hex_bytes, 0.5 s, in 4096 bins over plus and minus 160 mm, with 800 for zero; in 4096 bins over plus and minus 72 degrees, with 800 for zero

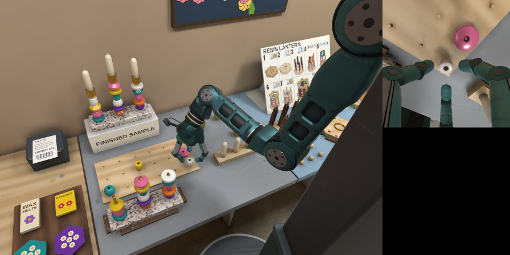R 15 667 573, 1 100 0, 85 -1 53, 45, tips 0 -30 153, 27 15 152, -27 16 152. Base. Camera 730, 2 68 73, 100 -3 0

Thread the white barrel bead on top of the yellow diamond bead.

8037FE914800800800BF88008078027F87FE80D8087FE80D800800800
